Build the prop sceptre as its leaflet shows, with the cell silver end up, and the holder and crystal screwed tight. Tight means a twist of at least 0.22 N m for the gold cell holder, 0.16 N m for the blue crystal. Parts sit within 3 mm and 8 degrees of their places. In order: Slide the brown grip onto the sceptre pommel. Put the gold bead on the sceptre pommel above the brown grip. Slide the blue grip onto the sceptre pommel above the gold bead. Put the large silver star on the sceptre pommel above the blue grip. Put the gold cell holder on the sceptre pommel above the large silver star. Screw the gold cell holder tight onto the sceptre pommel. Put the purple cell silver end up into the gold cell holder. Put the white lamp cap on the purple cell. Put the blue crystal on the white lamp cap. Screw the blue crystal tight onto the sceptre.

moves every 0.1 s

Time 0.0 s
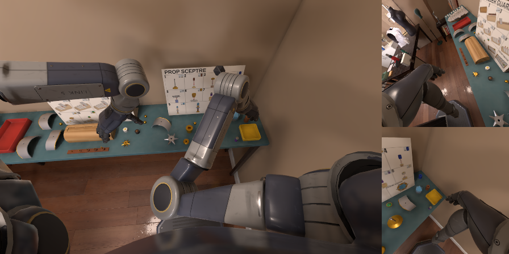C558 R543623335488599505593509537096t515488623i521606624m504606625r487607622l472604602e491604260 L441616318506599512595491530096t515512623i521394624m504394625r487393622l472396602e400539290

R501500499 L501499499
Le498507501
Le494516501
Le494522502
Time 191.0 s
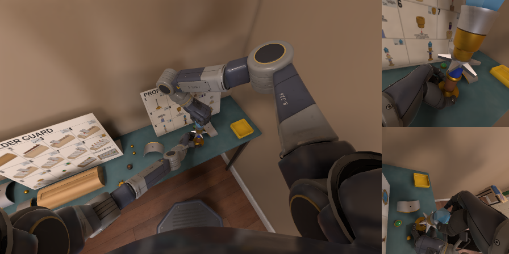C558 R510642344501600500597499474023t515520625i515573626m506544574r490540566l479539559e546561325 L508694345568569524531502405029t522484625i518424625m506455563r490457556l478458551e433633254

R501500500500508500500t500505500i500494500
R501500500500516501500t500504499i500495499
R500501501500531501500t501510498i501491498m500500498r500500498l500500498
R500501501500546500500t502515496i502486496m500500497r500500497
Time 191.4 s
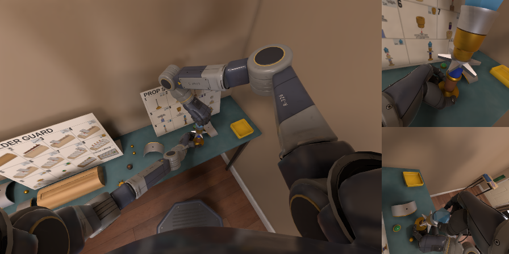C558 R510642344500600500586500450021t514521625i515571626m507544573r490540566l479539559e547563325 L508694345568569524531502405029t522484625i518424625m506455563r490457556l478458551e433633254

R500500500500553500500m500500497l501500497
R501500500500554500500t502516496i502484496m500500497r500500497
R501500500500554500500t502516497m500500497r500500497l501501498
R501500500501554500500m500500497r500500497l500500498
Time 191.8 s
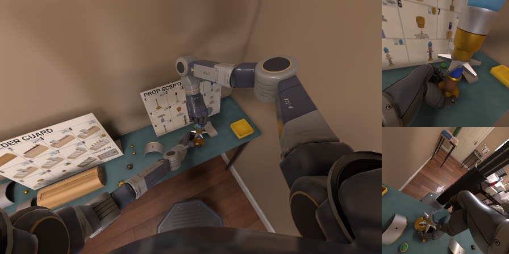C558 R509642344501600500523500403020t514521624i516570625m507544569r490540562l479539556e554569324 L509694345569569524531502405029t522484625i518424625m506455563r490457556l478458551e433633253

R501500500501554501500
R501500500500554501500t503516497i501486497m500500497r500500497l500500498
R501500500500554501500
R500500500500554500500m500500497r500501497l500501498
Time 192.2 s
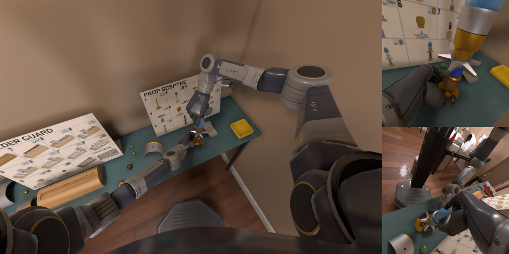C558 R509642344501600500445500417020t514521624i515569625m507544566r490540559l479540553e575572320 L508694345568569524531502405029t522484625i518424625m506455563r490457556l478458551e432633253

R500501500501554500500e550496478
R500501500501553500500
R501500499501552501500m500501498r499501499l500501499
R501500499501550501500
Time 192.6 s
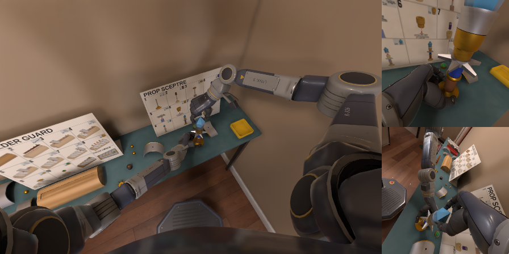C558 R509642345501600500404501473020t514521624i515569625m507544564r490541557l479540552e594568311 L508693345568569524531502405029t522484625i518424625m506455563r490457556l478458551e432633254

R500500499501542501500
R500500499501533500500r500502499l500501499
R499500499501520500500
hold
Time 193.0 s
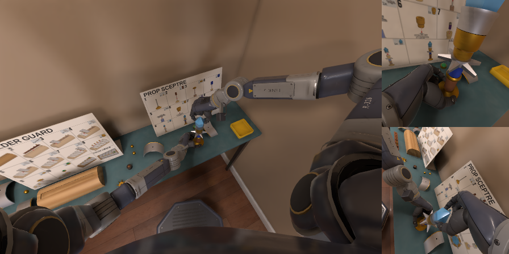C558 R509642345500600500405500532021t514521624i515570626m507545562r490543556l478542551e595553310 L508693345568569524531502405029t522484625i518424625m506455563r490457556l478458551e432633254

R500500499500501500500
hold
Rt503514497i501488497
Rt502506499i501495499
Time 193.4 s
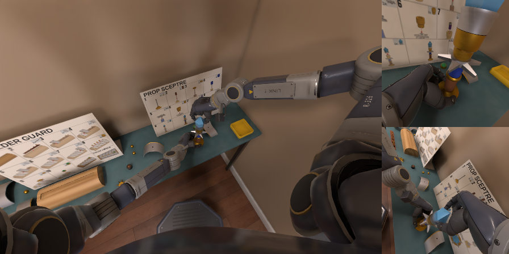C558 R509642345500600500406500533021t514521624i514570625m507545562r490543556l478542550e595553310 L508693345568569524531502405029t522484625i518424625m506455563r490457556l478458551e432633254

R499500499500498500500t500499500i500501500
R499500499500492500500t500498500i500502500
R500500499500484500500t500497500i500503500
R501501500500472500500t500497500i500504500
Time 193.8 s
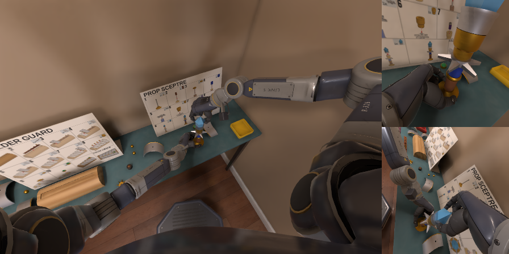C558 R509642344500600500401500516026t514518625i514573626m507545562r490543556l478542550e597558309 L508693345568569524531502405029t522484625i518424625m506455563r490457556l478458551e432633254

R500501500500460500500t501493500i501508500m500499504r500498504l500498503
R500501500500452500500t501495500m500499506r500499503l500499503
R499500500500448500500m500500507r500498507l501498506
R499500500499446499500t501500500m500500506r500499504l501499503
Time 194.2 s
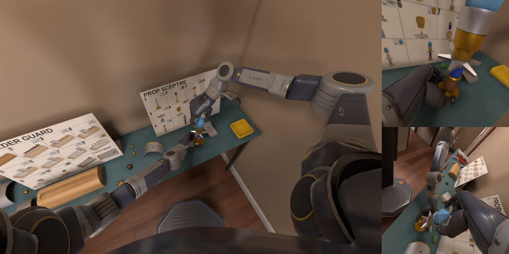C558 R509642344500600500416500446034t515513625i515580626m507544569r490541561l478540555e589571314 L508693345568569524531502405029t522484625i518424625m506455563r490457556l478458551e432633254

R500500500499445499500m500500505r500500504
R500501500500445499500t500501500m500500504r500500502l500500502
R501501500500445499500r500500502l500500503
R501500501500445499500r500500502l500500502
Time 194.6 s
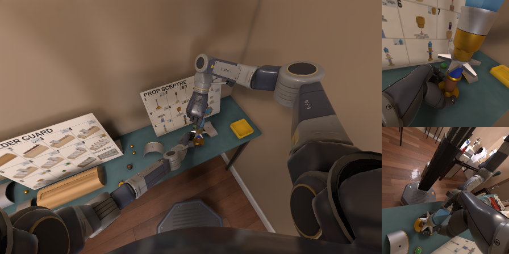C558 R509642344500600500482500402034t515513625i515580626m507544574r490541564l478539558e567571323 L508693345568569524531502405029t522484625i518424625m506455563r490457556l478458551e432633254

R501500501500445499500r500500502l500500502
R501500501501445499500r500499501l501500501
R501500502501445499500r500499501
R502500502501445499500
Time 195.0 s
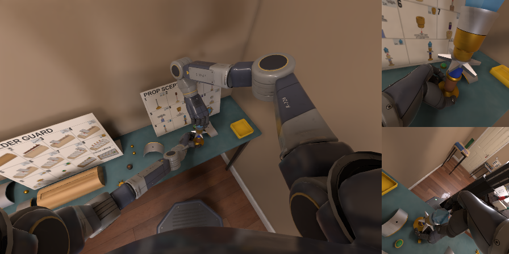C558 R509642344500600500561500420033t515514625i515580626m507544574r490540566l479539559e550567325 L509693345568569524531502405029t522484625i518424625m506455563r490457556l478458551e433633254

R501500502500445499500
R501500501500451499500
R501500501500461500500
R501500501500475500500
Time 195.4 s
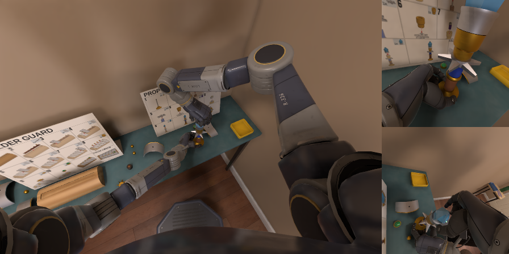C558 R510642344500600500597500475033t515514625i515580626m507544574r490540566l479539559e546561325 L509693345568569524531502405029t522484625i518424625m506455563r490457556l478458551e433633254

R501500501500489500500 L499515497
hold
hold
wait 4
R502501501
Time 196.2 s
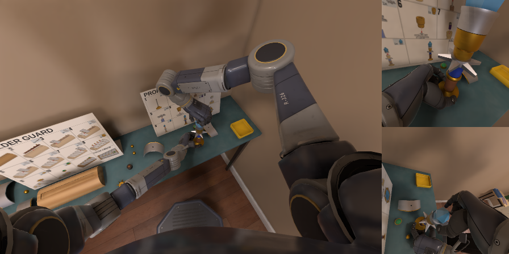C558 R510642344501600500598500480033t515514625i515580626m507544574r490540566l479539559e546560325 L509694345569569524531502405029t522484625i518424625m506455563r490457556l478458551e433633254

hold
hold
hold
Rt500505500i500495500
R501501502
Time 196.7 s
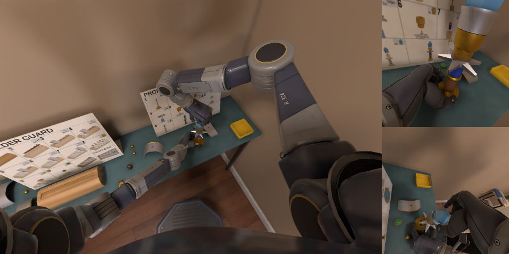C558 R510642344500600500598500480030t515516625i515578626m507544574r490540566l479539559e547560325 L509694345569569524531502405029t522484625i518424625m506455563r490457556l478458551e433633254

R501501502500501500500t500505500i500495500
Rt500504500i500494500
R501500501500501500500t500504500
R501500501500503500500t500504500i500494500
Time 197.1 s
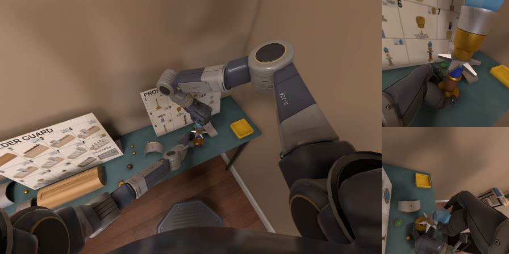C558 R510642345501600500598499478023t515520625i515572626m507544574r490540566l479539559e547560325 L509694345569569524531502405029t522484625i518424625m506455563r490457556l478458551e433633254

R501500501500508500500t500503499i500496499
R500500500500515500500t501512497i501488497m500500498r500500498l500500498
R500501500500528500500t502521495i502480494m500500497r500500497
R500501500500541501500t503523494i503478493m500500497r500500497l500500497
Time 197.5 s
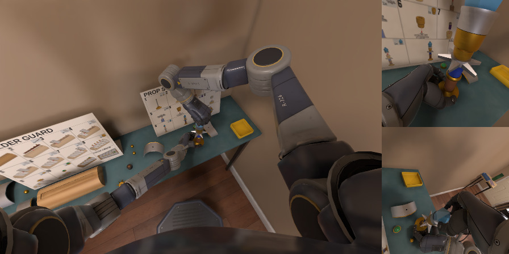C558 R510642344501600500585500448020t515522624i515570625m507544572r490540564l479539558e546563325 L509694345569569524531502405029t522484625i518424625m506455563r490457556l478458551e433633254

R501500500500546501500t503523494i503477493m500500497r500500497 L499514497
R501500500500547500500m500500497r500500497l501501498
R501500500500547500500m500500497r500500497l501501498
R501500500500547500500m500500497r500500497l500501498
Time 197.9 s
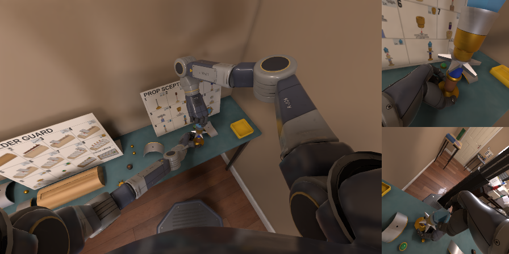C558 R510642344501600500530500405020t515522624i515570625m507544568r490540561l479540555e552568325 L509693345569569524531502405029t522484625i518424625m506455563r490457556l478458551e433633254

R501500500500547501500
R501500500500547501500m500500497r500501497l500500498
R500500500500547500500
R500500500500546500500m500500497l500501498
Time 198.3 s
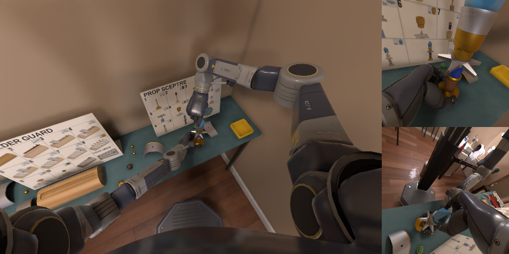C558 R509642344501600500461500408020t515522624i515569625m507544565r490541557l479541553e567571322 L508693345568569524531502405029t522484625i518424625m506455563r490457556l478458551e432633253

R500500500500540500500
R500500500501534500500m500501498r499501499l500501499
R500500500501531501500
R500500500500531501500
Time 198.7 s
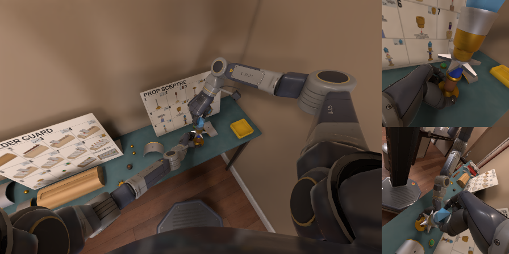C558 R509642344501600500420500440020t510522624i516569625m507545563r490542557l478542551e583572317 L508693345568569524531502405029t522484625i518424625m506455563r490457556l478458551e432633254

R500500501500531500500t508523494i502479494r500502499
R500500501500529500500t511524494
R500500501500518501500
R500500501500507501500
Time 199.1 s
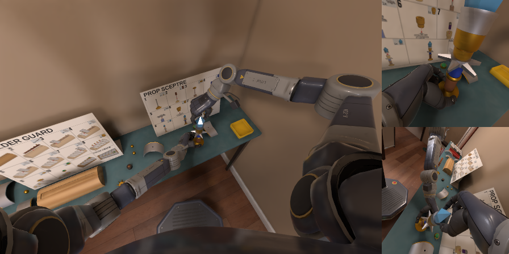C558 R509642344500600499405500468020t508522624i517568625m507545562r490543556l478542551e591571312 L508693345568569523531502405029t522484625i518424625m506455563r490457556l478458551e432633254

Rt514524494
hold
Rt516524494i501480494
hold
Rt517525494
hold
R500500501
Rt518525493
hold
R500500501
Rt509513498i500490498 Lt497492499i499505499
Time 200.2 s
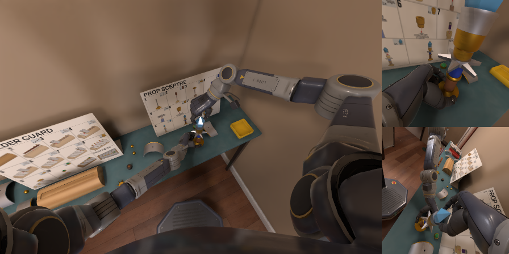C558 R509642345500600500405500468021t511521624i517569625m507545562r490543556l478542551e592571312 L508693345569569523531502405029t522484625i518424625m506455563r490457556l478458551e432633254

R500499501t499500500i500499500 L499513497t500499500i500501500
R500499501500503500500t499499500i500501500 L499512497t500502500i500498500
R500498501t499498500i500502500 L499510497t499503500i499497500
R500492501t500497500i500503500 Lt497502500i498499500
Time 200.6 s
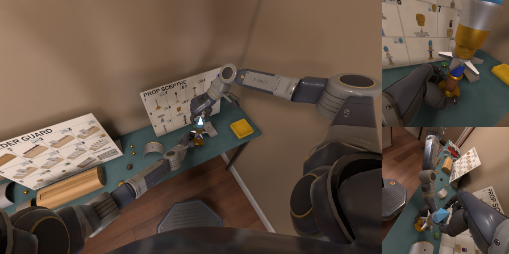C558 R509641344500600499405500470025t509519624i517572626m507545562r490543556l478542551e592571311 L508695344568570523531501405036t527487624i520418625m506455563r490457556l478458551e432633253

R500482499501500500500t502493500i500508500m500499503r500499502l500499501 L500505497
R501472497t503493500i499510500m500499506r500500504l501498505 L500504496t487498500i495501500m500501511r500503510l501503509
R501463496500499500500t504496500i499507500r500499504l500499503 L500503497t488493500i495505500r500503509l501503508
R505464487m500500506r500497504l501498503 L499501497t490489499i497510500m500500505r500501504l501501503
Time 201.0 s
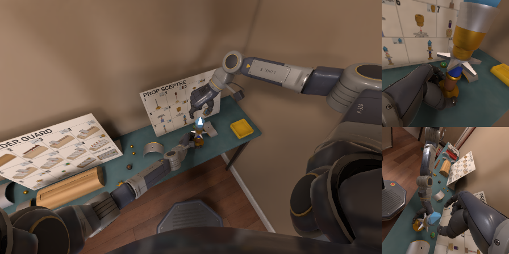C558 R509628343500600500405500469035t513512624i516581626m507544568r490542560l478540555e594564310 L508694344568570523531501405035t523486624i517416625m506457572r490460564l479461558e432632253

R512475470t502500500i499500500m499500506r500497504l501498503 L497499498t493487499i499514500m500500497r500500497l501500497
R518485458r500499505 L496494498i500514499m500500497r500500497l501499497
R520489454t501500500m500500503 L494488497m500500497r500500497l501499498
R517491458r500500502l500500501 L487485495t497490499m500500497r500499497l500500498e482496498
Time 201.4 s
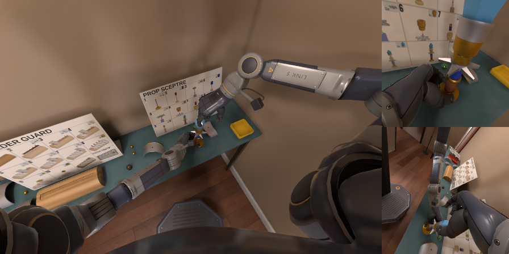C558 R517621326500600500405500469035t514512624i515581626m506544574r490540565l479538558e605557300 L506690343567571522532500405019t517476624i516429624m506456568r490459560l479460555e429632252

R513494468r500500501 L476482493t498501500i499500500l500500498e473494493
R507496481r500500501l500501501 L466480491500499500500t499512501i499490501m500500506r500501505l500501504e467491489
R502499492 L461477491500496500500t498512501i499490501r500501506e465488487
Rl500501501 L458473492500493500500m500500506
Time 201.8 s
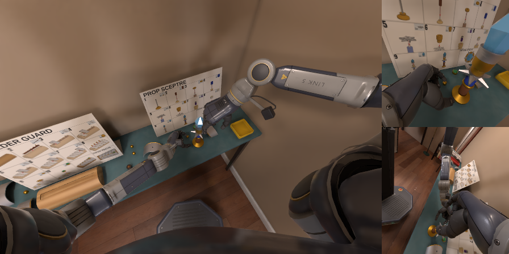C558 R520620319500600500405500469035t515512624i515581626m506544574r490540566l479539559e610554294 L494682340566571525535501406030t515484624i515422625m506457572r490460563l479461557e416629248

L456470493499490500500r500500502l500500502
L456467493499487501500m500500501r500500502
R500499498 L457466494499486501500l500500501e475486485
L457466495499487500500
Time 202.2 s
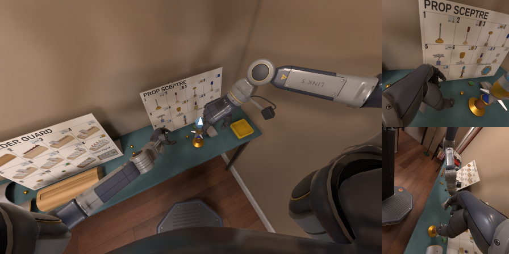C558 R521620319500600500405500469035t515512624i515581626m506544574r490540566l479539559e610555294 L473667338559572537553500415034t515487625i515420625m506457574r490460566l478461559e405623240

L456466496499487500500
L456466496500486501500
L457466496500487501500
L463470496500489500500
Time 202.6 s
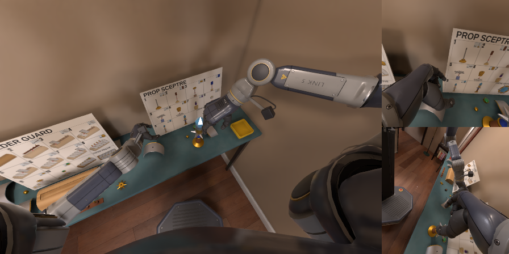C558 R521620319500600500405500469035t515512624i515581626m506544574r490540566l479539559e611555294 L456654337551572546567500426034t515487625i515420625m506457574r490460566l478461559e397618233

L472477497500491500500
L482485498500494501500e494495498
L492493499
L498498500500499500500
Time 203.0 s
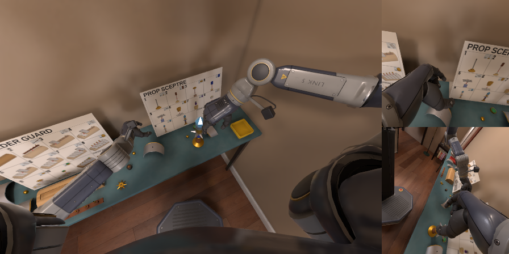C558 R521620319500600500405500469035t515512624i515581626m506544574r490540566l479539559e611555294 L447647336546573551574500432034t515487625i515420625m506457574r490460566l478461559e394615231

R500500499
hold
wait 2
R500499497
hold
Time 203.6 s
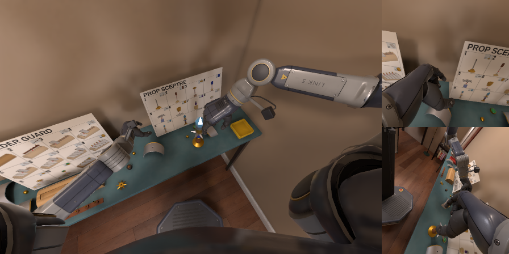C558 R521620318500600500405500469035t515512624i515581626m506544574r490540566l479539559e611554294 L447647336547573551574500433034t515487625i515420625m506457574r490460566l478461559e395615231

hold
R500500498
hold
hold
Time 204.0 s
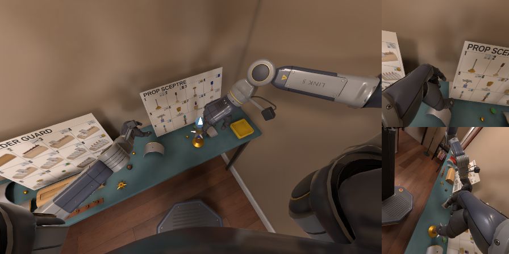C558 R521620318500600500405500469035t515512624i515581626m506544574r490540566l479539559e611554293 L447647336547573551574500433034t515487625i515420625m506457574r490460566l478461559e395615231

hold
hold
hold
hold
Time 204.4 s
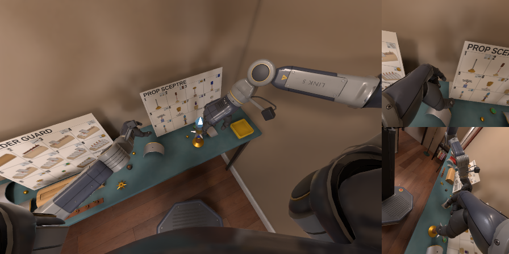C558 R521620318500600500405500469035t515512624i515581626m506544574r490540566l479539559e611554293 L447647336547573551574500433034t515487625i515420625m506457574r490460566l478461559e395615231

done
